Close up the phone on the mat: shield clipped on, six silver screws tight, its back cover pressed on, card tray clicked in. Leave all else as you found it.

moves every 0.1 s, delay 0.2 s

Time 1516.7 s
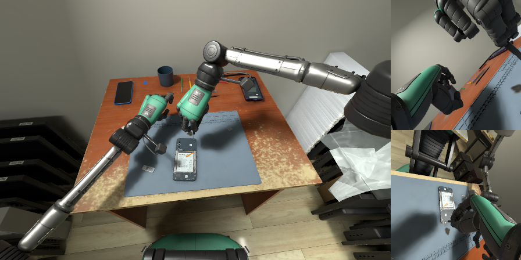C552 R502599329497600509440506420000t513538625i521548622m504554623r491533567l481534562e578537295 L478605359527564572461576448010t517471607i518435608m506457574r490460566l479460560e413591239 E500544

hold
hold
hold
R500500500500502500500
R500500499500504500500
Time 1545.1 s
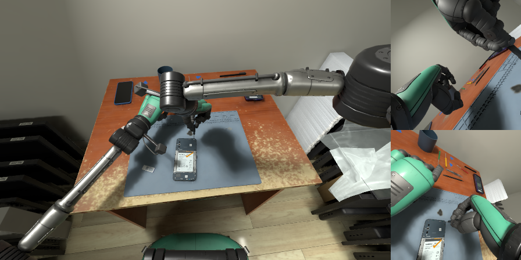C552 R500599331503599489546508588000t513538625i521548622m504554622r491533567l481534562e569534297 L478605359527564572461576448010t517471607i518435608m506457574r490460566l479460560e413591239 E500544

R501501501499518500500
R501501501499518500500
R501501500499518500500
R501501500500518500500e489503501
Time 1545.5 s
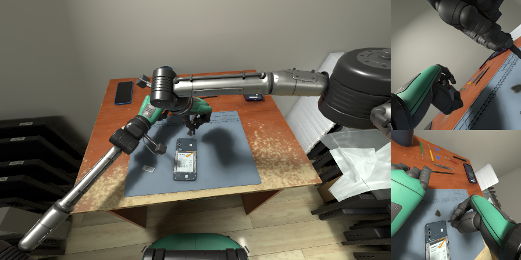C552 R500599332501599489567508574000t513538625i521548622m504554622r491533567l481534562e564535298 L478605359527564572461576448010t517471607i518435608m506457574r490460566l479460560e413591239 E500544

R501501500500518500500e487498502
R501501500500518500500e488493502
R501501500499518500500e488491501
R501501500499518500500e488491501
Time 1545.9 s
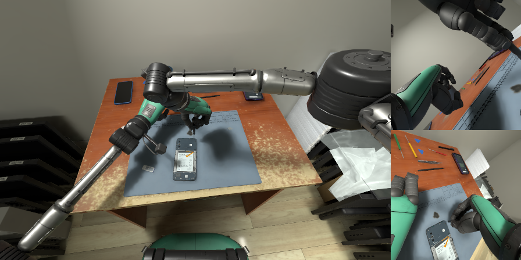C552 R500599332498599489585508552000t513538625i521548622m504554622r491533567l481534562e560535298 L478605359527564572461576448010t517471607i518435608m506457574r490460566l479460560e413591239 E500544

R500501500499516500500
R501501500500512500500
R500501500500507500500
hold
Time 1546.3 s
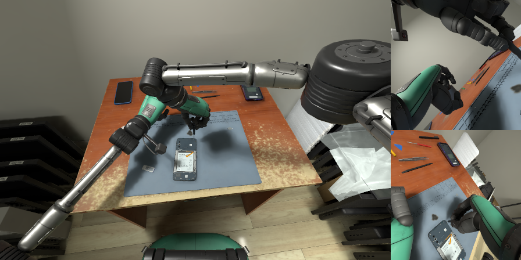C552 R501599332496599490593508535000t513538625i521548622m504554622r491533567l481534562e556533298 L478605359527564572461576448010t517471607i518435608m506457574r490460566l479460560e413591239 E500544

hold
hold
R500500500499501500500e500496500
R500499500e500492500
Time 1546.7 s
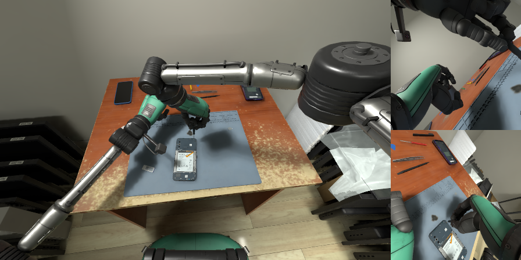C552 R501599332496599490594507533000t513538625i521548622m504554622r491533567l481534562e555533298 L478605359527564572461576448010t517471607i518435608m506457574r490460566l479460560e413591239 E500544

R500498501500497500500e499490501
R499497500500491501500e502489501
R499497500500480501500
R498498499500469501500
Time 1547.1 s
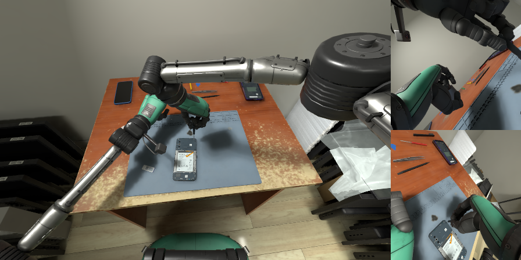C552 R501598332496599489593508536000t513538625i521548622m504554623r491533567l481534562e555530298 L478605358527564572461576448010t517471607i518435608m506457574r490460566l479460560e413591239 E500544

R498499499501457500500
R497499498501447500500
R497499497501442500500
R498500496500441501500e539488493
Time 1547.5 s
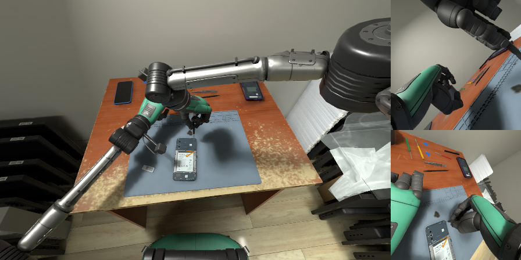C552 R500598331502599489560508580000t513538625i521548622m504554623r491533567l481534562e564525298 L478605358527564572461576448010t517471607i518435608m506457574r490460566l479460560e413591239 E500544

R499499496500441501500e542489490
R500499496500441501500e543491487
R500500495501441501500e539494486
R501499496501442501500e533495486
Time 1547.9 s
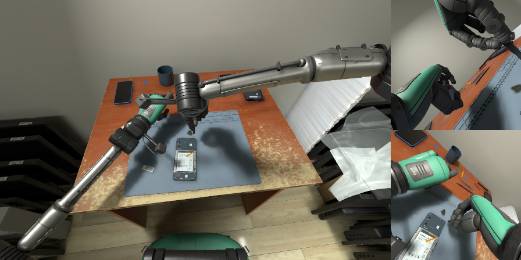C552 R499598330509599493482509598000t513538625i521548622m504554623r491533567l481534562e580521294 L478605358527564572461576448010t517471607i518435608m506457574r490460566l479460560e413591239 E500544

R501500496500447501500e526495488
R502499498500453501500e517495491
R502499499500457501500
R502499500500460501500
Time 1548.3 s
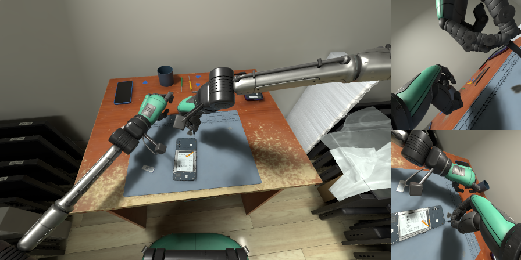C552 R500598328511599502420508560000t513538625i521548622m504554623r491533567l481534562e590519290 L478605358527564572461576448010t517471607i518435608m506457574r490460566l479460560e413591239 E500544

R502499500499461502500
R502500500499459501500e503535500
R503500500500453501500e498547501
R505501499500448500500
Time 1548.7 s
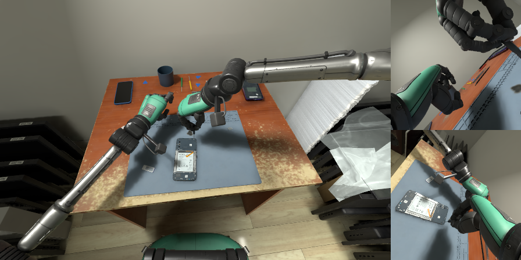C552 R500598328508600506401507508000t513538625i521548622m504554623r491533567l481534562e592525289 L478605359527564572461576448010t517471607i518435608m506457574r490460566l479460560e413591239 E500544

R505500500501444501500
R503499502501441501500
R502500502501440501500e455506516
R502500502500442500500
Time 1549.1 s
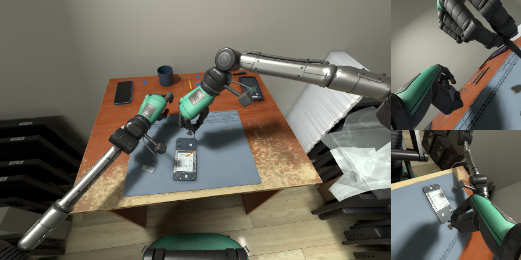C552 R502598328500599510422506438000t513538625i521548622m504554623r491533567l481534562e584537292 L478605358527564572461576448010t517471607i518435608m506457574r490460566l479460560e413591239 E500544

R502500503501449500500
R502501503501460499500
R501501502501478499500e480495504
R501501500501495499500
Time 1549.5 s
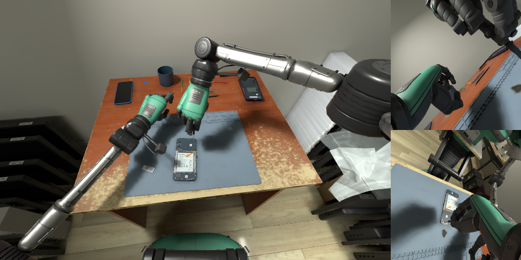C552 R502598329492599507480505402000t513538625i521548622m504554623r491533567l481534562e568538297 L478605359527564572461576448010t517471607i518435608m506457574r490460566l479460560e413591239 E500544

R501500500501504499500
R500500500500507499500
hold
hold
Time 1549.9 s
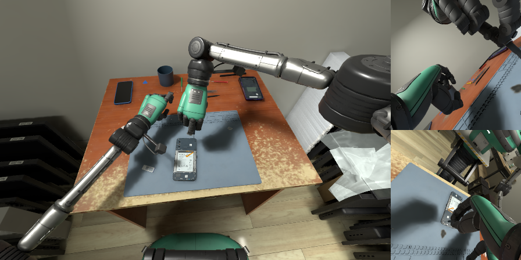C552 R503598329493599508482506402000t513538625i521548622m504554623r491533567l481534562e567537297 L478605358527564572461576448010t517471607i518435608m506457574r490460566l479460560e413591239 E500544

hold
R500500500501502500500
R500500500501504500500
R500500500500503500500
hold
